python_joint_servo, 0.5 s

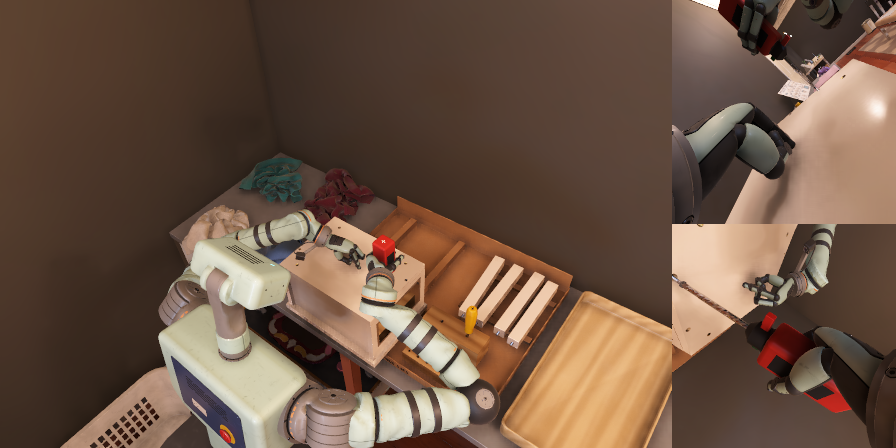R joints 69 56 -35 138 57 -79 1, 494 -75 388, 96 -6 -28, 6 100 1, 13, tips 9 20 106, 18 50 100, 4 40 97. L joints 54 52 -32 108 107 -55 -7, 507 63 244, 16 -45 -88, -29 83 -48, 0, tips 18 -37 67, 14 -40 105, 5 -37 62. Torso joints 220. Base. Camera -223 -627 1373, 50 52 -69, 65 -75 -9
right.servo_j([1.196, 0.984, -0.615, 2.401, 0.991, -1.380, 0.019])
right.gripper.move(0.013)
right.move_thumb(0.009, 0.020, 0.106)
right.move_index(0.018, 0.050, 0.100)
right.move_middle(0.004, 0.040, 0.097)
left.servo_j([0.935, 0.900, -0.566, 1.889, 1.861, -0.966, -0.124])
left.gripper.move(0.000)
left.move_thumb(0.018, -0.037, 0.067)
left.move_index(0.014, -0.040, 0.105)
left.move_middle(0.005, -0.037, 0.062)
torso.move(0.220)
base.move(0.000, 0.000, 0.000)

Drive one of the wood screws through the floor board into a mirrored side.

right.servo_j([1.168, 0.978, -0.630, 2.406, 0.943, -1.374, 0.007])
right.gripper.move(0.000)
right.move_thumb(0.012, 0.042, 0.102)
right.move_index(0.016, 0.029, 0.089)
right.move_middle(0.004, 0.027, 0.088)
left.servo_j([0.938, 0.897, -0.570, 1.882, 1.861, -0.970, -0.126])
left.move_index(0.014, -0.036, 0.104)
left.move_middle(0.004, -0.036, 0.062)
torso.move(0.219)
